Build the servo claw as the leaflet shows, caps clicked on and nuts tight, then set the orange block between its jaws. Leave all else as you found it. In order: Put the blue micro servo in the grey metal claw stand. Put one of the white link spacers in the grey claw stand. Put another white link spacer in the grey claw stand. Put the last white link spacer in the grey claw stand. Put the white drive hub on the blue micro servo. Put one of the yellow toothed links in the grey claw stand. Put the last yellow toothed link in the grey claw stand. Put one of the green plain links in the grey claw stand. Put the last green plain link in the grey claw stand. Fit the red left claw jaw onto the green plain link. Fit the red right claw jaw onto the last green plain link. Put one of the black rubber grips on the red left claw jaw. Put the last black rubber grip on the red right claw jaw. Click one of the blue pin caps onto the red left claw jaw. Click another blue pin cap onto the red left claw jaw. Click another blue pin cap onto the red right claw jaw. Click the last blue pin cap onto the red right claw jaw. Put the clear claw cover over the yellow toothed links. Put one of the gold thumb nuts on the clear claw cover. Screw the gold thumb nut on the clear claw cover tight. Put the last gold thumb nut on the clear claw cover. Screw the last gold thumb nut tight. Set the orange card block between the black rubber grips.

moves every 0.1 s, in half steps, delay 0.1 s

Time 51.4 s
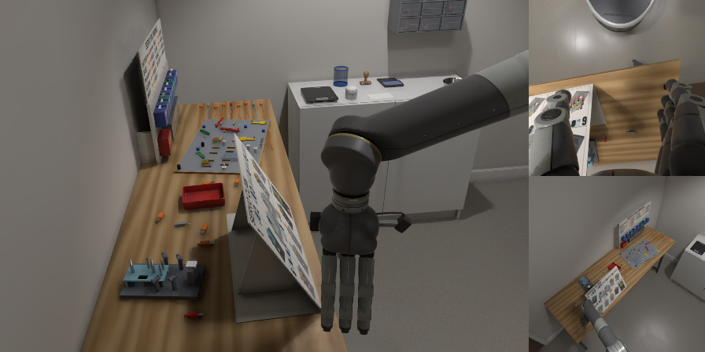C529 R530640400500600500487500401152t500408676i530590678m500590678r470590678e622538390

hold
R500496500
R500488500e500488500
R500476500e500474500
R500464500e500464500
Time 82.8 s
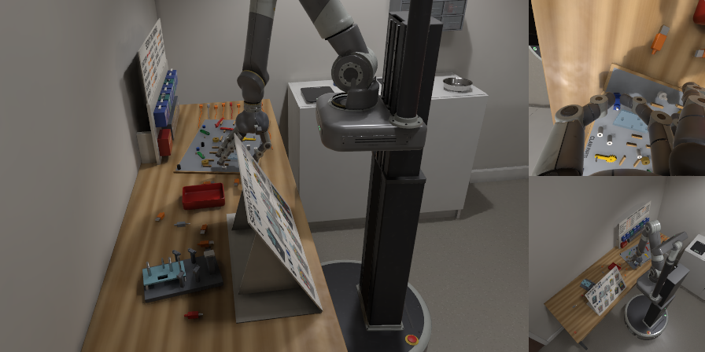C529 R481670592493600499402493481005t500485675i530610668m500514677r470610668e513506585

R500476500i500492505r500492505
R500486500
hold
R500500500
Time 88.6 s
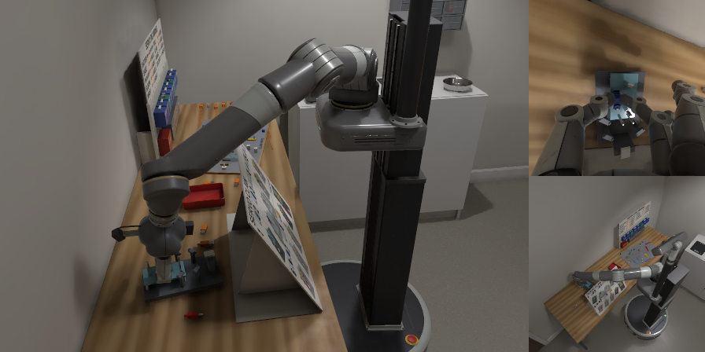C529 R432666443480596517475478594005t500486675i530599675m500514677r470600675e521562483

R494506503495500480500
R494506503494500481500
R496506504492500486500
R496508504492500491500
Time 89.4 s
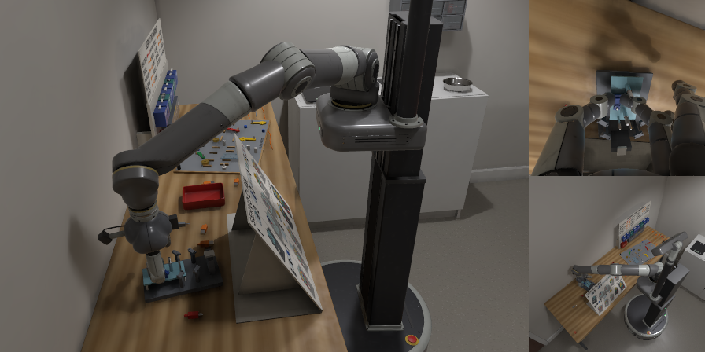C529 R430668444499600508471492595005t500485675i530599675m500514677r470600675e508565489

hold
Rr500497501
Rt500515493m500474487r500498501
Rt500505498m500491497r500499500
Rt500499500m500501500r500502499
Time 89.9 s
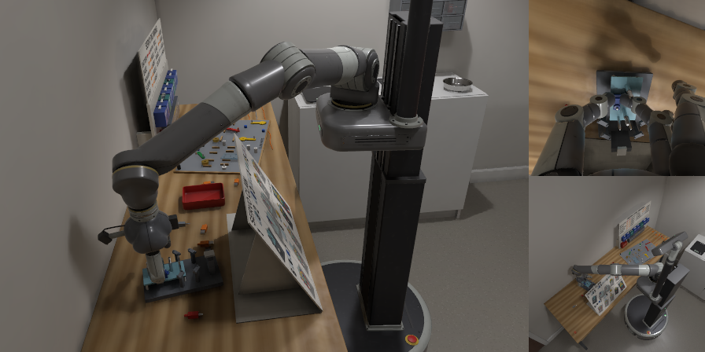C529 R430668444499600508471492595005t500485675i530599675m500514677r470597676e508565489

Rt500498500m500502500
Rt500497500m500503500
hold
Rm500502500
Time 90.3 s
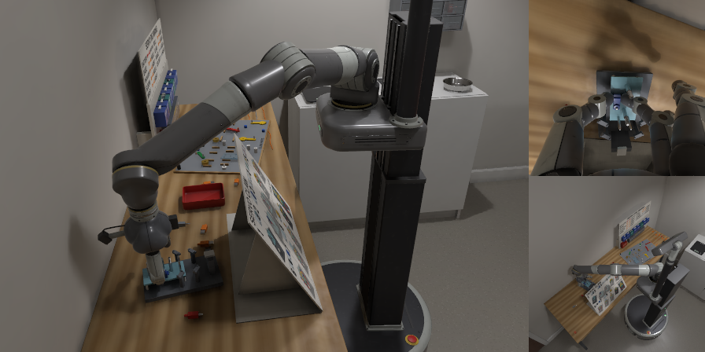C529 R430668444499600508471492595011t500482675i530599675m500516677r470598675e508565489

hold
R500498500m500502500
R500484500
R500464500
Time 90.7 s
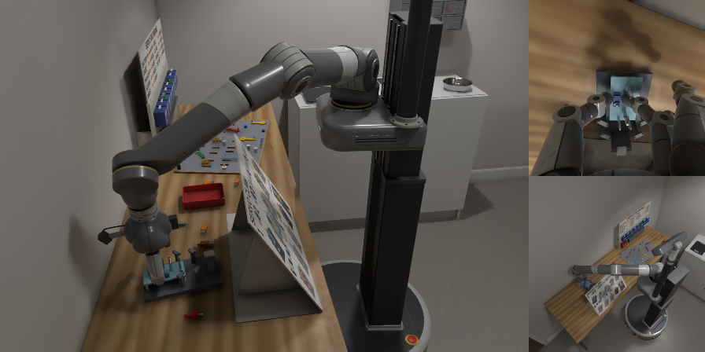C529 R430667444499600508471492595014t500481675i530599675m500518677r470598675e508565490

R501438501t500499500i500508495r500509495
R507424507t500498500i500514491r500516490
R525420524i500515490m500501501r500516490
R546424542i500515489r500515490e556410508
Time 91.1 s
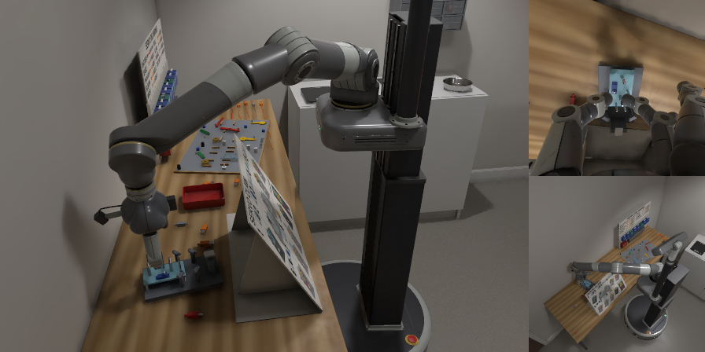C529 R431654445499600508471492595015t500480675i530608669m500519677r470609669e510557491

R560428553t500499501i500513490r500511492e566404513
R564432558r500508494
R563436559i500505496
R563436559i500502498r500503497
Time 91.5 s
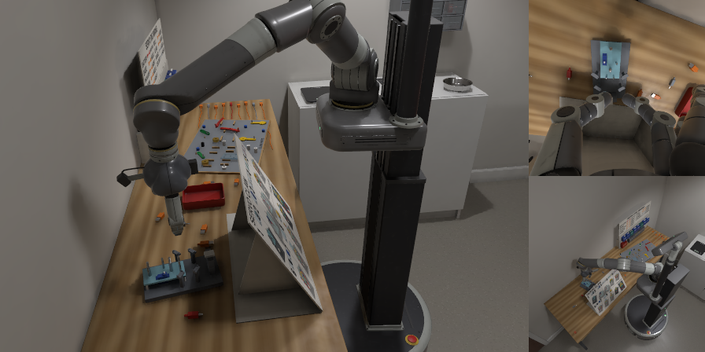C529 R444638457498600507471493596018t500479676i530623658m500520678r470622659e524536494

R564436561
R564436561i500501499
R563436559
R564434558
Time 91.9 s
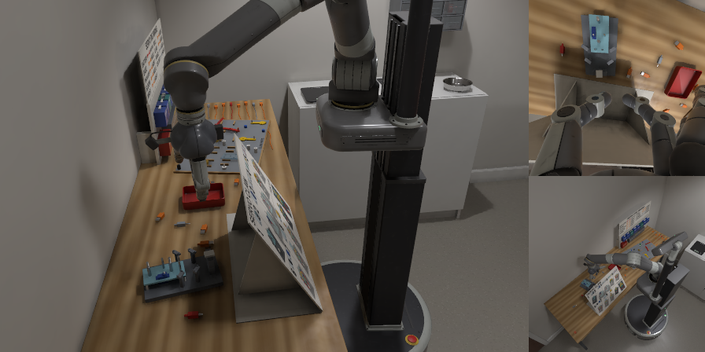C529 R458624470498600507471493596018t500479676i530624657m500520678r470624657e538517505

R564434558
R563436559
R563436559
R560438556
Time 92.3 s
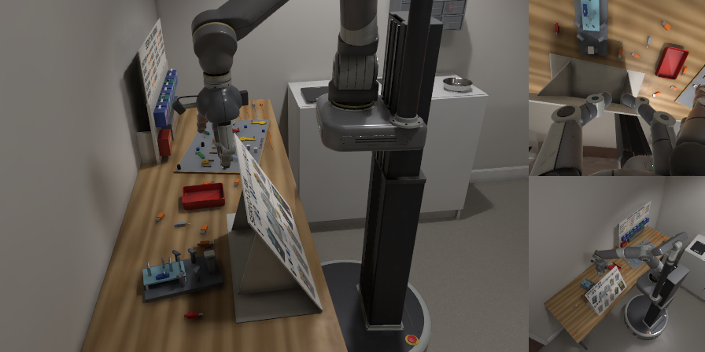C529 R472610483498600507471493596018t500479676i530625657m500520678r470625657e549503522

R553444552
R546454544
R534466531
R520476519
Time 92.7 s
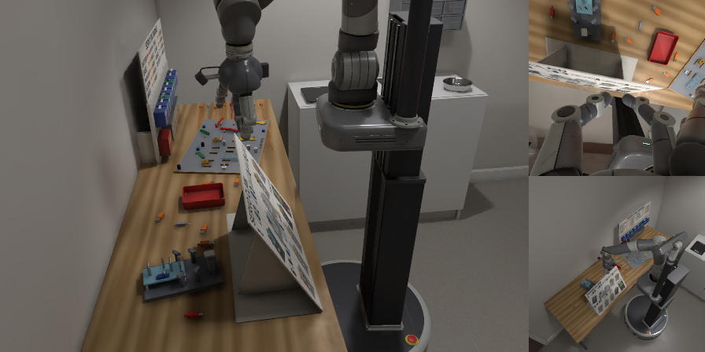C529 R484598494499600507471493596018t500479676i530625657m500520678r470625657e555493548

R510488507
hold
R500500500
hold
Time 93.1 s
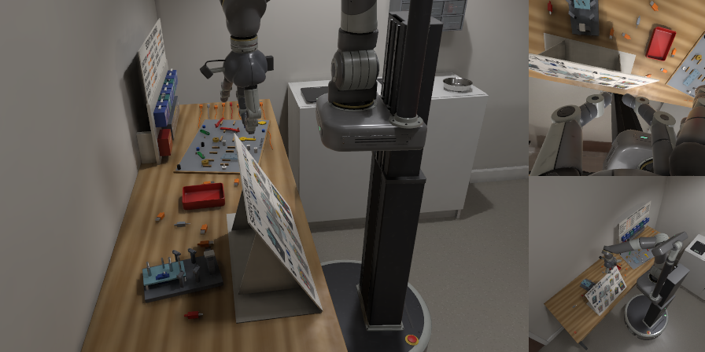C529 R485597495499600508471492595018t500479676i530625657m500520678r470625657e555493551

B500500499
B500500493
B500500481
R499500501 B500500467
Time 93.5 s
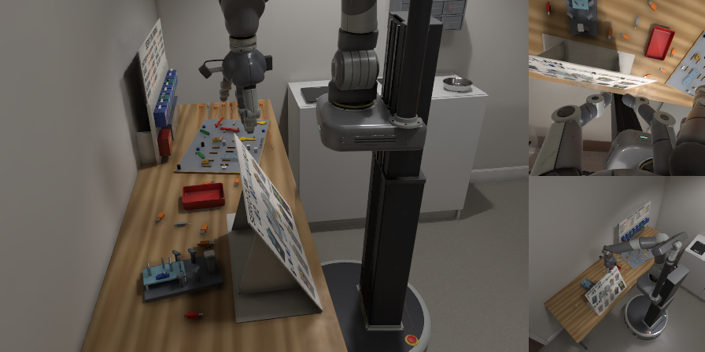C529 R484597497499600508473492596018t500479676i530625657m500520678r470625657e555493551

B500500455
R499500501500502500500 B500500445
R500500503 B500500437
B500500431
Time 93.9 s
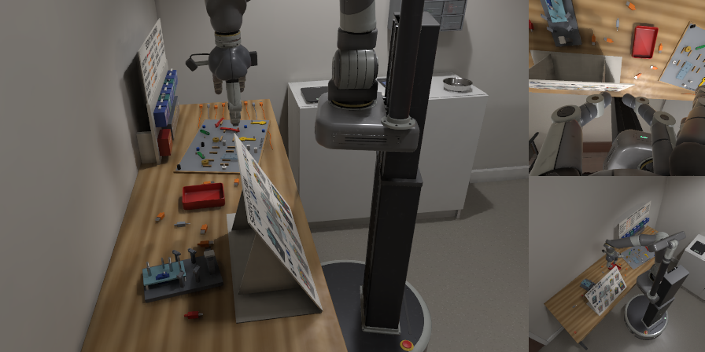C529 R473597514501600508491492599018t500479676i530625657m500520678r470625657e552493555

B500500428
B500500427
B500500428
B500500433
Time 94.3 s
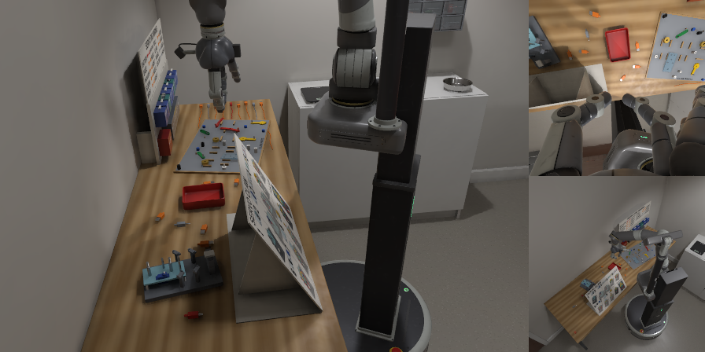C529 R464597539502600508513492599018t500479676i530625657m500520678r470625657e550493560

B500500439
B500500448
B500500460
B500500472
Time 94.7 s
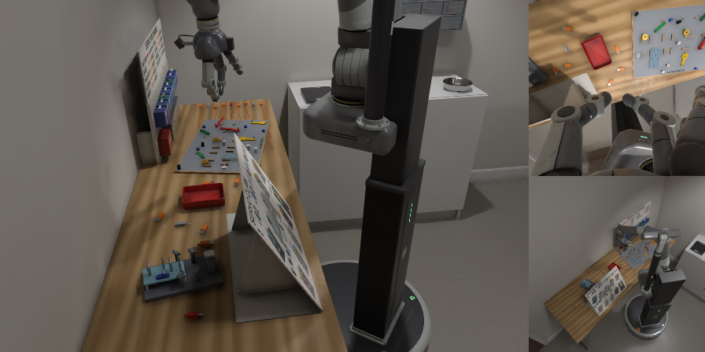C529 R461597556504600507527492596018t500479676i530625657m500520678r470625657e550493564

R500500497 B500500485
hold
hold
hold
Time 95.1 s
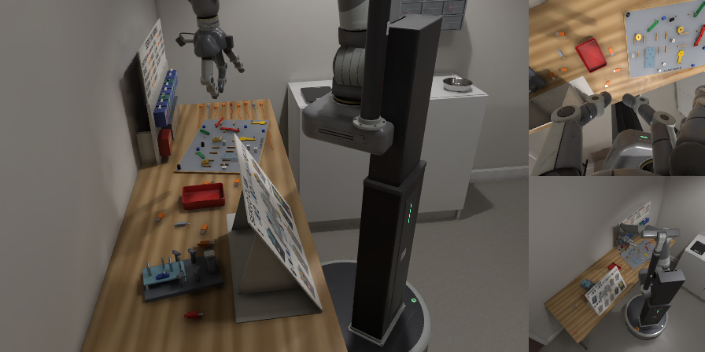C529 R460597560504600507531492595018t500479676i530625657m500520678r470625657e550493565

R500498500500498500500
hold
R500500500
hold
hold
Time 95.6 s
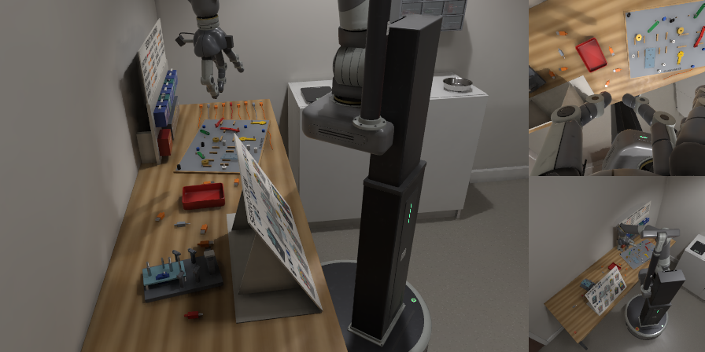C529 R460597560504600507530492595018t500479676i530625657m500520678r470625657e550493565

hold
R505512512500498500500t500497500m500502500
R510528523500494500500
R515544537500490500500m500502500
R519556550499488501500
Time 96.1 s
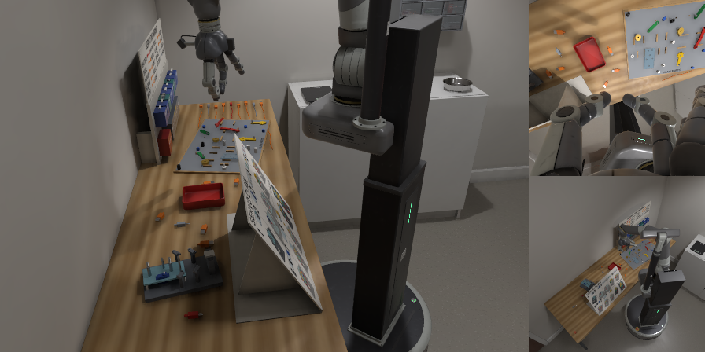C529 R462601563504600507527492596021t500477676i530625657m500521678r470625657e549493566

R524566559499486501500
R527574565501484501500
R528578566501482501500
R528578566499482501500
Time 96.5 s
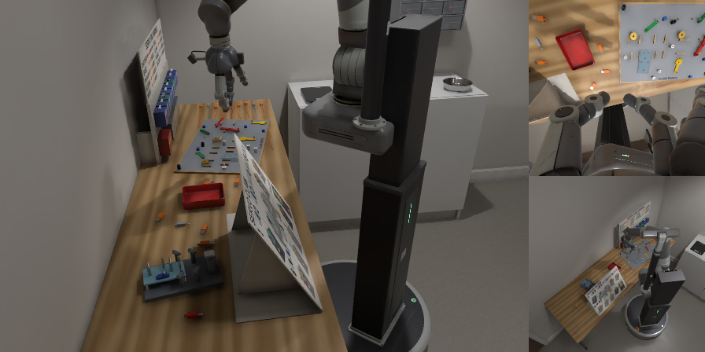C529 R467617577503600507516492598023t500476676i530625657m500522678r470625657e547493566

R527576568499484501500
R528576569501484501500
R528576566501484501500
R528576566500484503500
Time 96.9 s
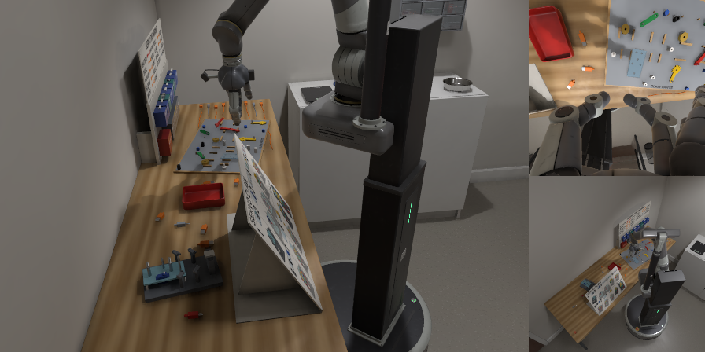C529 R472632590502600507504493600023t500476676i530625657m500522678r470625657e540495563

R527576568500484503500
R527574565501484501500e429526514
R526572563501484501500e426532514
R524570559500484503500e427536524
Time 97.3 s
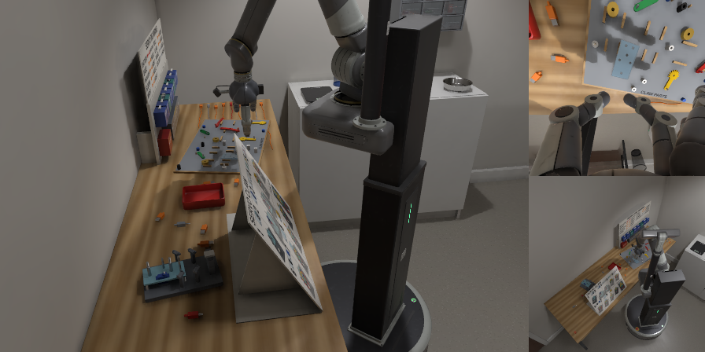C529 R478649605500600507491493599023t500476676i530625657m500522678r470625657e525500565

R522558550500488503500e444528543
R517544542501492501500e465518551
R512528527501494501500e481512542
R506518516499496501500e489508526
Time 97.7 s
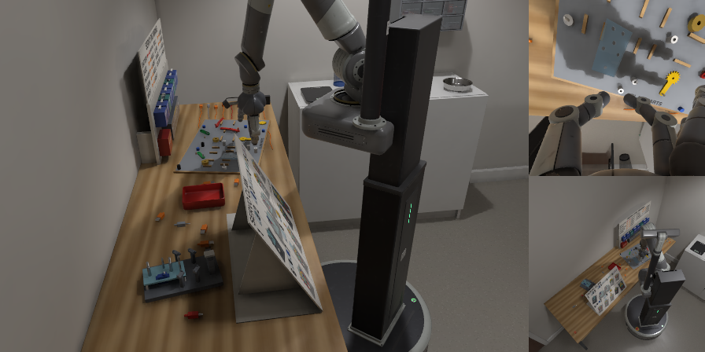C529 R483662616499600507482493598023t500476676i530625657m500522678r470625657e512506573

R501510507499498501500e494504517
R500506506
hold
R501502501500498500500
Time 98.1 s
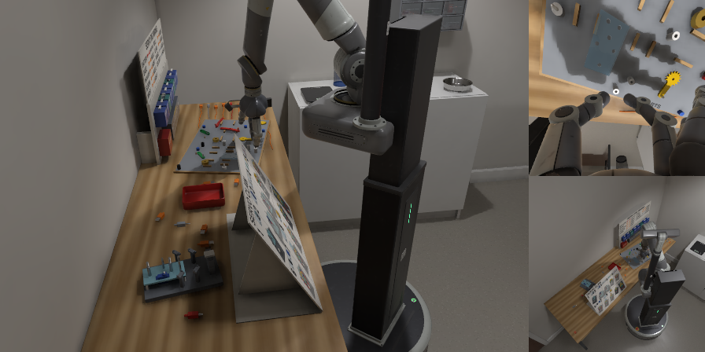C529 R484665618499600506479494598023t500476676i530625657m500522678r470625657e510508577

hold
hold
hold
R500510500
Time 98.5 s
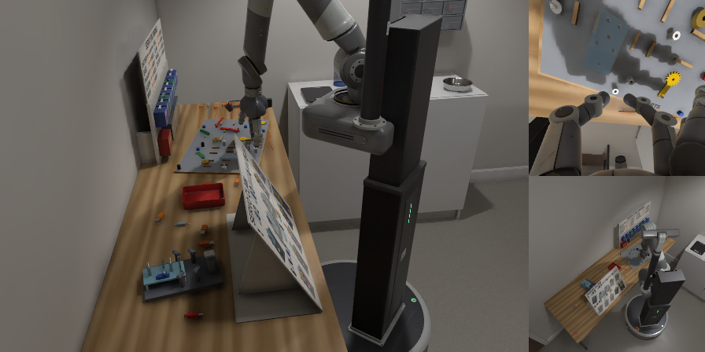C529 R484665619499600506479494597023t500476676i530625657m500522678r470625657e510508578

R500524500
R501532501
R501532501501502501500
R501526499
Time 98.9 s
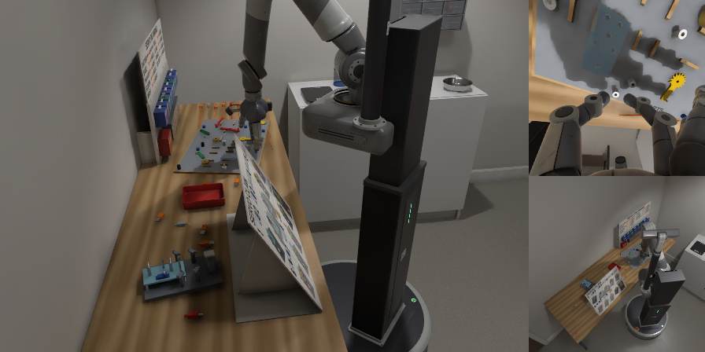C529 R484671619499600506479494598023t500476676i530625657m500522678r470625657e505511582

R501516499500500500500
R500508500
hold
hold
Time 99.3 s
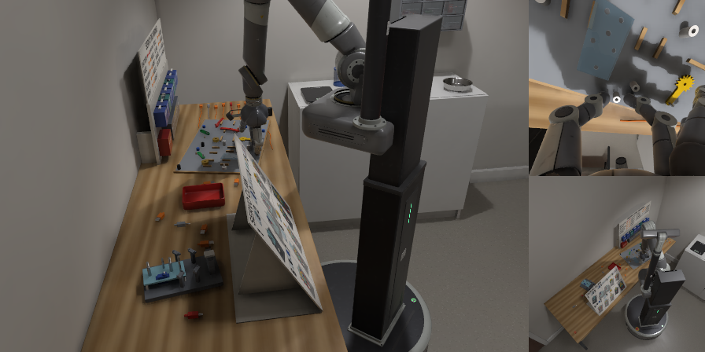C529 R484674619499600506479494598022t500476676i530625657m500522678r470625657e504513584

Rt500504500m500496500
Rt500505500m500495500
Rt500505500m500495500
Rt500505500m500495500
Rt500505500m500495500
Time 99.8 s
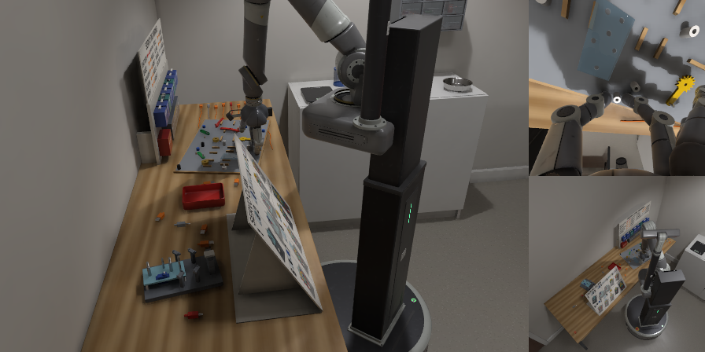C529 R484674618499600506479494598015t500479676i530625657m500518678r470625657e504513584

Rt500505500m500495500
Rt500501500m500499500
Rt500504498i500498502m500493497r500498502
Rt500507497i500493506m500488495r500493506
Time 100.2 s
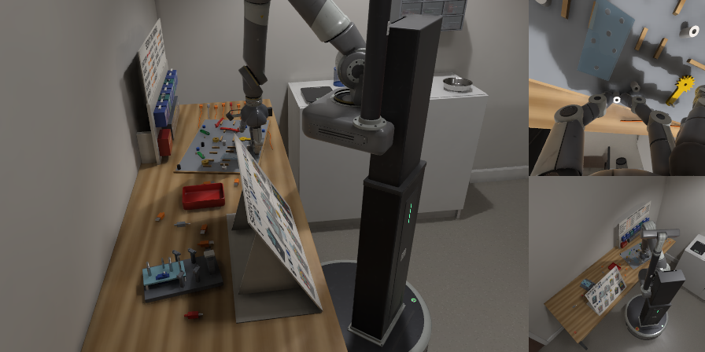C529 R484674618499600506479494598009t500482676i530625657m500515679r470625657e504513584

Rt500510496i500493506m500485493r500493506
Ri500492506r500492506
R500494500i500492506r500492506
R500486500i500492506r500492506
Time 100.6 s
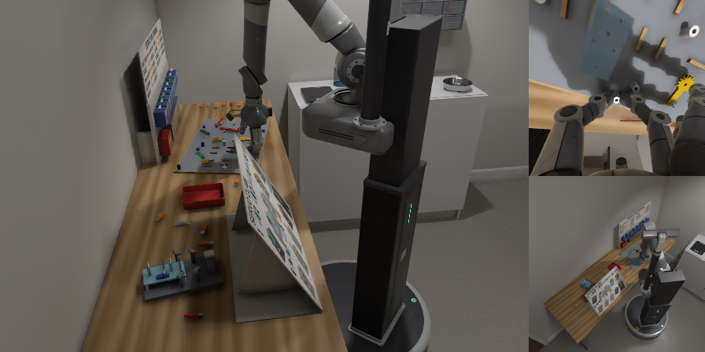C529 R484674619499600506479494598007t500483676i530618663m500513678r470618663e504513584

R500478500i500492505r500492505
R501472501i500492505r500492505
R500472500i500492505r500492505
R500476500i500492505r500492505
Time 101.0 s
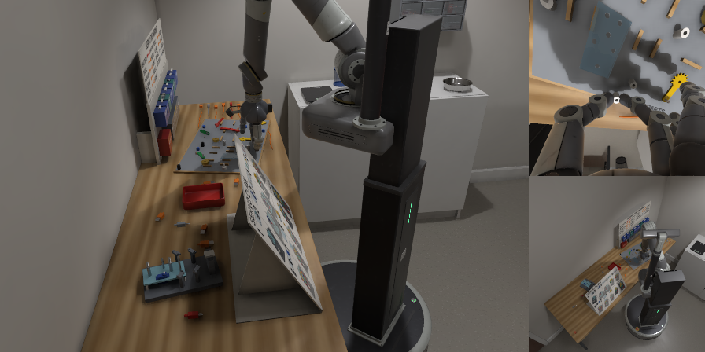C529 R484669619498600506479493598007t500483676i530608669m500513678r470607670e507510581

R500486500i500492505r500492504
R500496500
hold
Ri500499500r500496501
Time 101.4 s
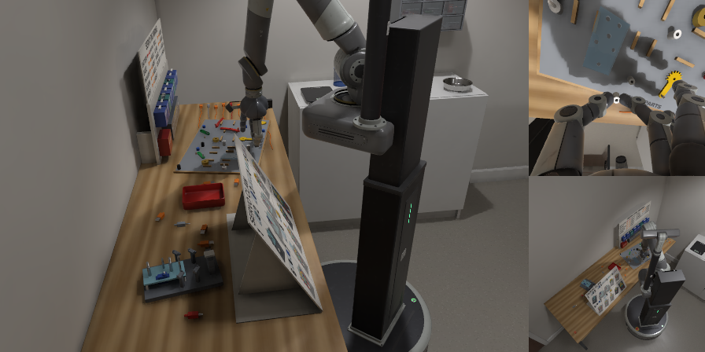C529 R484666619499600506479493598007t500483676i530598675m500513678r470598675e509508578

R500500497500498500500
R495498483500492500500
R487496466500482500500i500498500
R480494440500470500500
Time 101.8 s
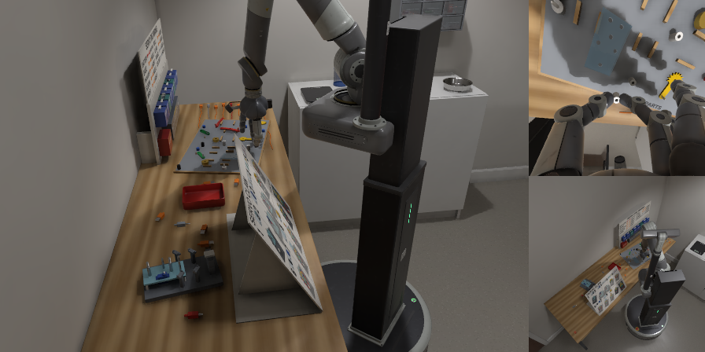C529 R484666617498600506477494597007t500483676i530598675m500513678r470594676e509508577

R474494418499460499500i500497501
R470494405499452499500
R466496398499448499500
R465494394497446500500
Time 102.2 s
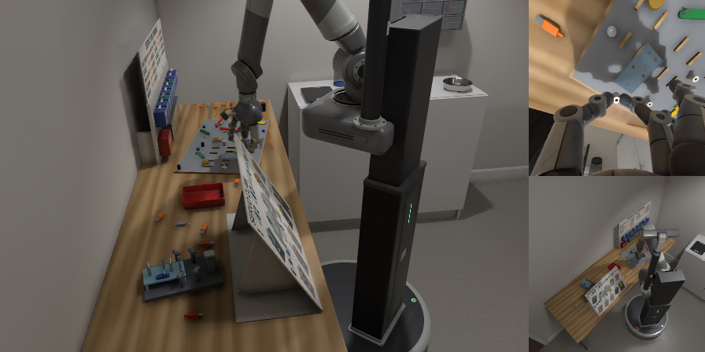C529 R478665600497600505449494586007t500483676i530595676m500513678r470594676e512506569

R465494394497446500500
R463494395499448499500
R465494394499448499500
R465494394497446500500
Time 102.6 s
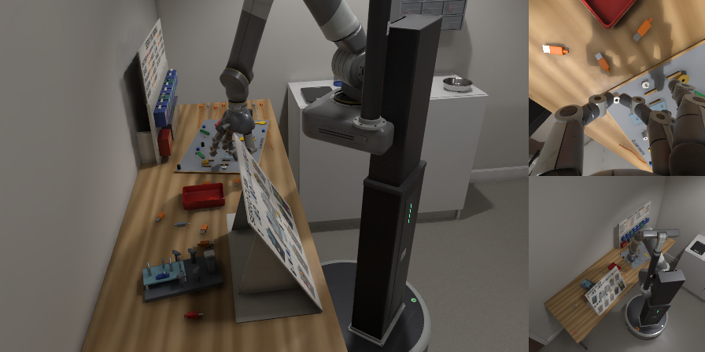C529 R470664577497600503419495558007t500483676i530594676m500513678r470594676e515506559

R466494395499446499500
R465494394499448499500e499512460
R463494392497448497500e496514463
R465494394499448499500
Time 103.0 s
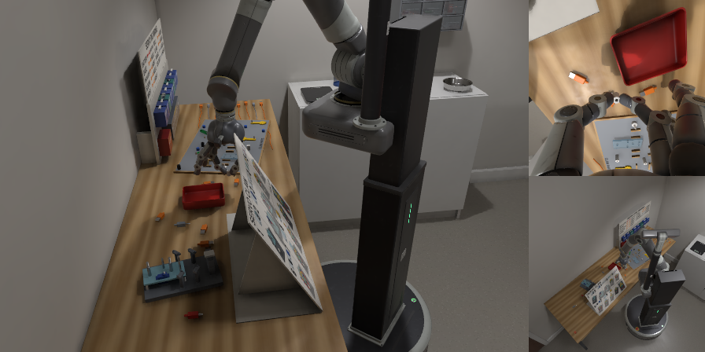C529 R463662553497600502402496520007t500483676i530594676m500513678r470594676e515508551

R465494397499448499500
R465494394499448499500
R465494394499448499500
R465494394499448501500
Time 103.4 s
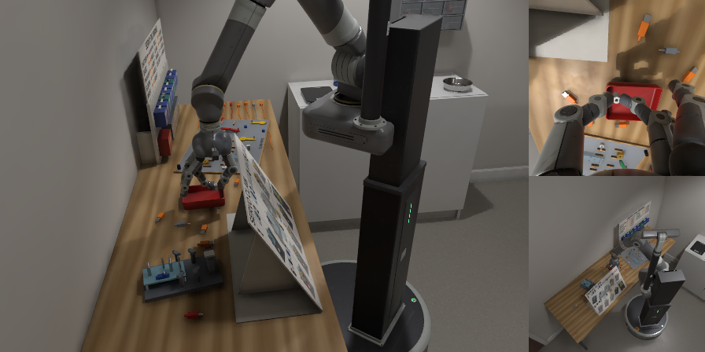C529 R455661529498600500402498480007t500483676i530594676m500513678r470594676e513512543

R466494395499450501500
R466494395500450500500
R465492394500452500500
R465492394499452501500e480538464
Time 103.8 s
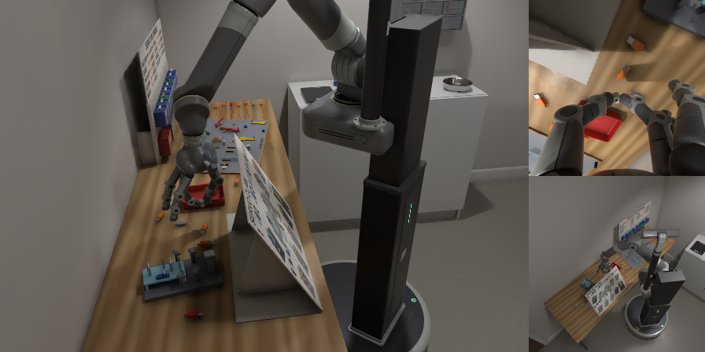C529 R447660506499600500418499443007t500483676i530594676m500513678r470594676e509519536

R465494394496452501500e480542464
R468494394496454501500e477546467
R466492395497458503500
R465492397496462504500
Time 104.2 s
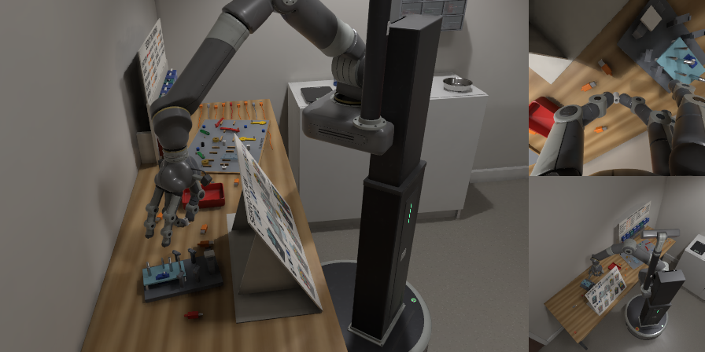C529 R439658479499600498447498415007t500483676i530594676m500513678r470594676e503532526

R469494401494464503500
R474494415494470503500
R480496434494476503500
R488502457497484503500
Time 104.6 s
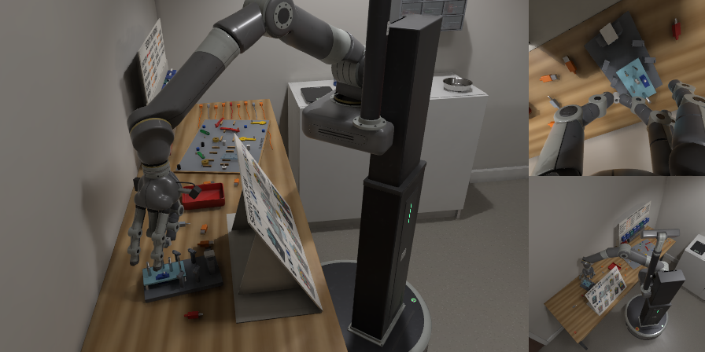C529 R433657460499600496468496405007t500483676i530594676m500513678r470594676e499541521

R491508476499492501500
R496508487
R499506499
R500502500499500501500
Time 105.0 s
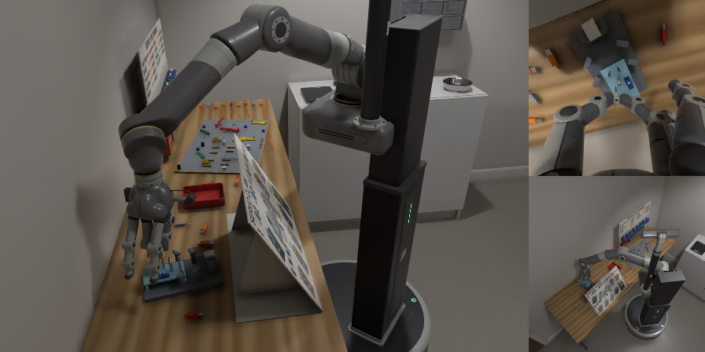C529 R431658453499600494476494403007t500483676i530594676m500513678r470594676e497548518

R500502500
hold
hold
hold
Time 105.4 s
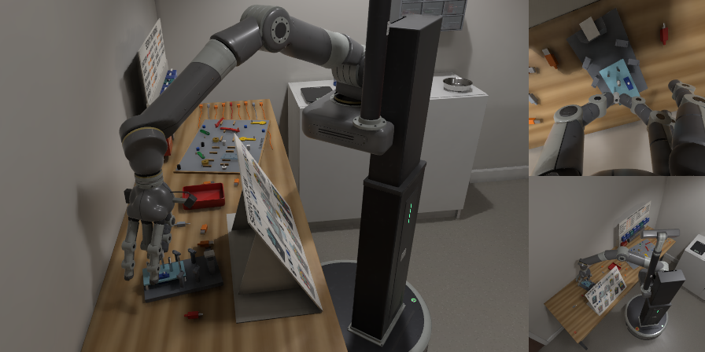C529 R431659453498600494476494403007t500483676i530594676m500513678r470594676e497548518

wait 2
R500504503
R500506503
R500508503
R500508500
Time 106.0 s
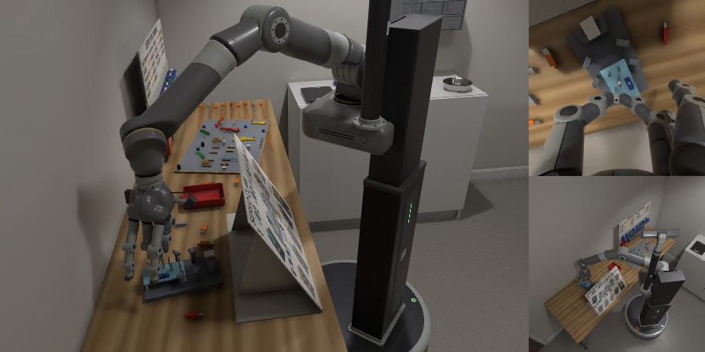C529 R431659453498600494476494403007t500483676i530594676m500513678r470594676e497548518

R500514500
R501518501
R501522501
R500522500
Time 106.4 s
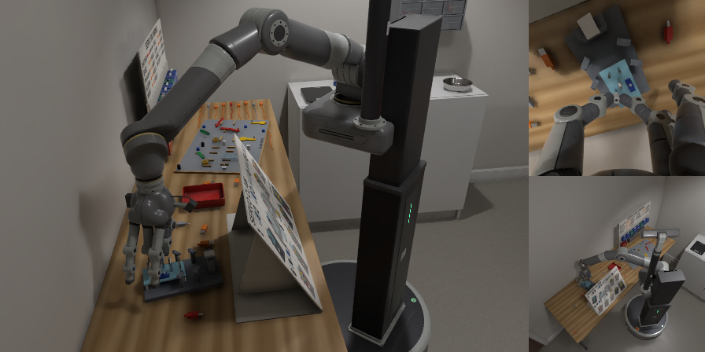C529 R430662453498600494476494403007t500483676i530594676m500513677r470594676e497549518

R500520500
R500516500
R501512501
R501506501
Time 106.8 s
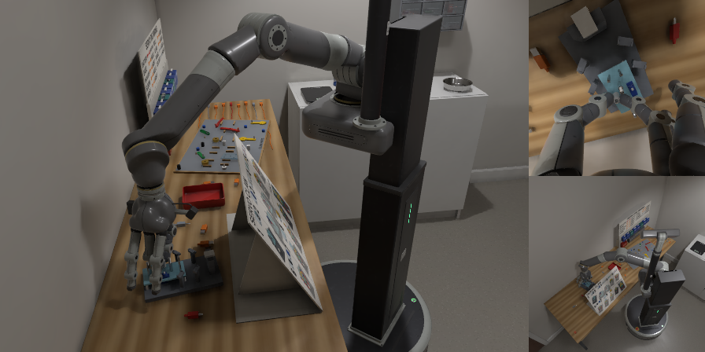C529 R430667453498600494476494403007t500483676i530594676m500513678r470594676e496552517

R500502500
hold
hold
Rt500505498m500493498
Rt500499500m500499500
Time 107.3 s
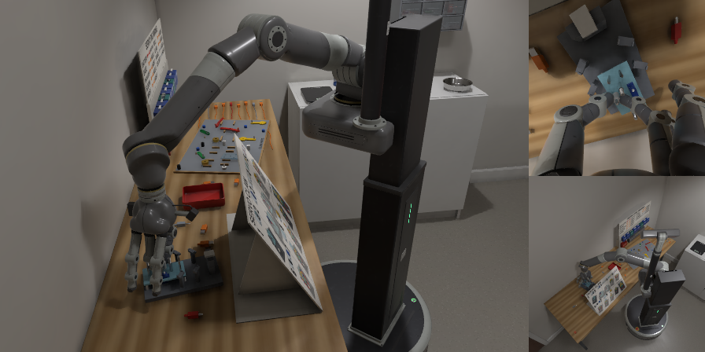C529 R431667453498600494476494403007t500483675i530594676m500513678r470594676e496552517

Rt500498500m500501500
Rt500497500m500502499
Rt500496500m500504500
Ri500502499m500504500r500502499
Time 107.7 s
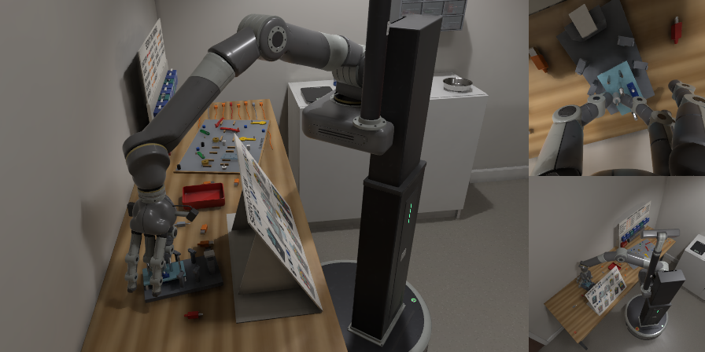C529 R430668453498600494476494403011t500481676i530594676m500515678r470594676e495553517

Rt500498500i500509496r500509496
Ri500519490m500502500r500519490
R500490500i500518490r500518490
R501472501i500514491r500514491
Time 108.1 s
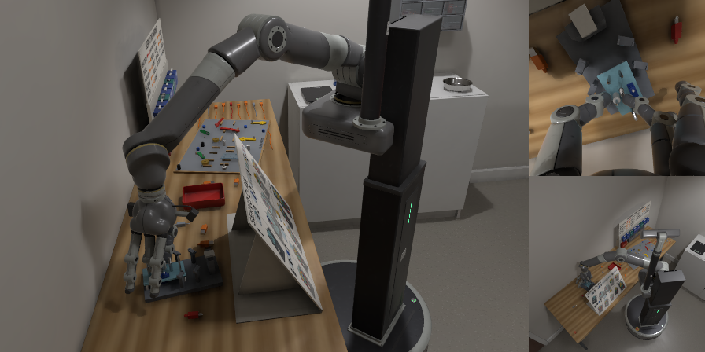C529 R431668453498600494476494403017t500479676i530607670m500519678r470607670e495553517

R501450504t500497500i500511492m500503500r500511492
R501428510i500509493r500509493
R504436537500504500500i500507494r500507494
R511468577500510500500r500505496
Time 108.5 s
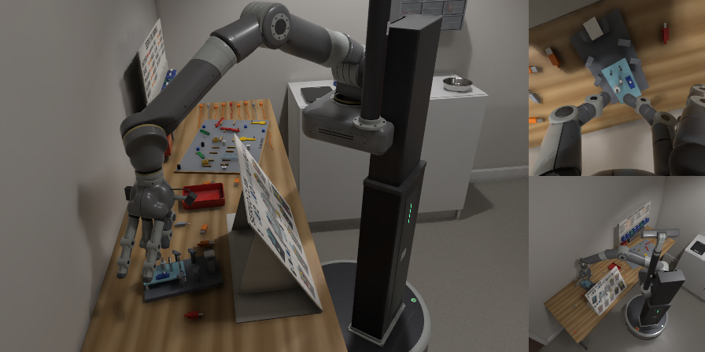C529 R431655455498600493476493403022t500476676i530621660m500522678r470621660e497546519

R514496604499514499500i500502498
R512504611500516497500i500503497
R515508611501516499500i500504496e514450544
R515508611501514499500
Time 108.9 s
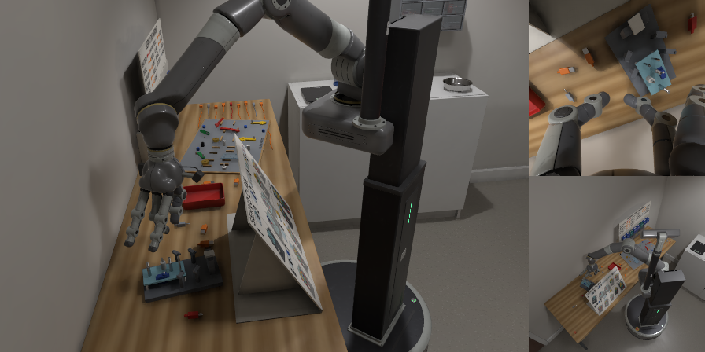C529 R434655481497600493464493407023t500476676i530622660m500522678r470625657e501528533

R517506610501514499500
R512506611501514499500
R512508611501514499500
R514508610501516499500
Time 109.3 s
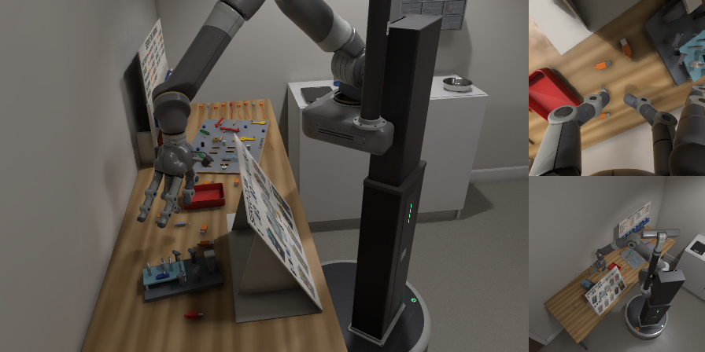C529 R436656502497600494455493411023t500476676i530622660m500522678r470625657e502522541

R515508611501516499500
R515506611500514500500
R514506610500514500500
R514508610501516499500e507484540
